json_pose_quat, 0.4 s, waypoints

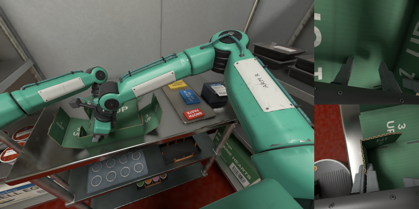R 483 109 56, 4 47 -88, 100 -3 3, 3. L 588 71 29, -41 2 -91, -91 4 41, 50. Base. Head -18 40. Camera 135 -26 468, 73 -24 -64, -31 -95 0
{"right": {"position": [0.483, 0.109, 0.056], "rotation": [0.161, -0.694, -0.677, -0.185], "gripper": 0.003}, "left": {"position": [0.588, 0.071, 0.029], "rotation": [0.147, 0.677, -0.705, -0.152], "gripper": 0.050}, "base": [0.000, 0.000, 0.000], "head": [-0.313, 0.698]}

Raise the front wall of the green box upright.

{"right": {"position": [0.480, 0.110, 0.052], "rotation": [0.168, -0.695, -0.677, -0.176], "gripper": 0.001}, "left": {"position": [0.659, 0.105, 0.048], "rotation": [0.041, 0.693, -0.719, -0.038], "gripper": 0.101}}
